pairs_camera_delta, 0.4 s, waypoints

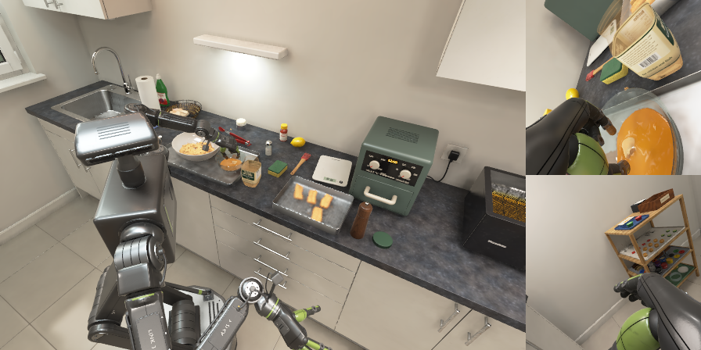R 163 417 758, 89 24 39, 16 63 -76, 96, tips 15 -12 123, 21 106 124, 4 106 126, -13 107 121, -27 101 104. L -159 -92 1456, 8 60 79, -100 5 7, 24, tips 15 -20 124, 15 -74 125, 6 -44 74, -10 -40 66, -21 -39 60. Base. Camera 911, 1 -77 -63

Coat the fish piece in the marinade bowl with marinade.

R: position x=+0 y=+0 z=+0 thumb thumb_x=+0 thumb_y=-1 thumb_z=+0 index index_x=+0 index_y=+0 index_z=+0 middle middle_x=+0 middle_y=+0 middle_z=+0 ring ring_x=+0 ring_y=-1 ring_z=+0 little little_x=-1 little_y=+3 little_z=-2 | L: position x=+4 y=+31 z=+14 rotation rx=+1.1 ry=-0.1 rz=-6.2 grip=-1 thumb thumb_x=+0 thumb_y=+0 thumb_z=+0 index index_x=+0 index_y=+0 index_z=+0 middle middle_x=+0 middle_y=+0 middle_z=-1 ring ring_x=+0 ring_y=+0 ring_z=-1 little little_x=+0 little_y=+0 little_z=+0 | base forward=+0 left=+0 turn_left=+0.0
